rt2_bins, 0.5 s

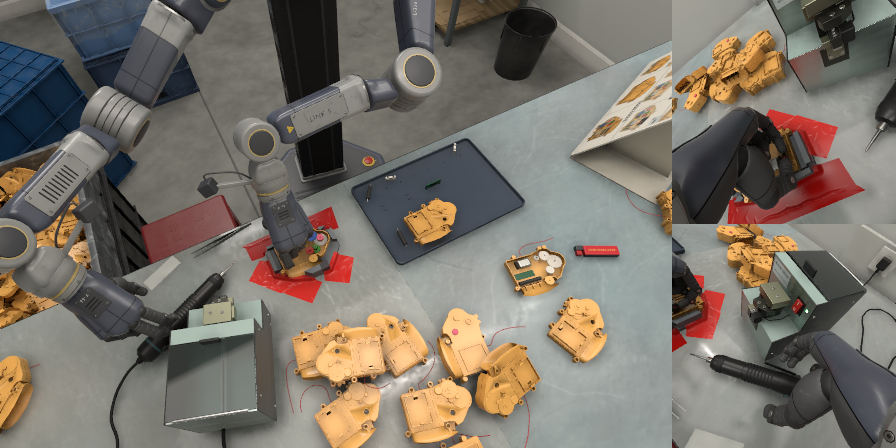R 562 -435 82, -23 20 -95, 85 51 -10, 60, tips 15 10 124, 23 84 125, 6 85 125, -10 40 66, -21 39 60. L 498 -206 24, -6 -11 -99, -97 -21 8, 2, tips 18 -34 106, 19 -57 108, 7 -45 63, -10 -42 56, -22 -42 51. Base. Camera 883 -178 738, -50 11 -86, 28 96 -4

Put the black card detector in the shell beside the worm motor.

0 128 128 128 128 128 128 94 128 128 128 128 128 128 128 128 128 128 128 128 128 128 128 128 127 126 109 132 131 255 128 128 128 128 128 128 128 128 128 128 128 128 128 128 128 128 128 128
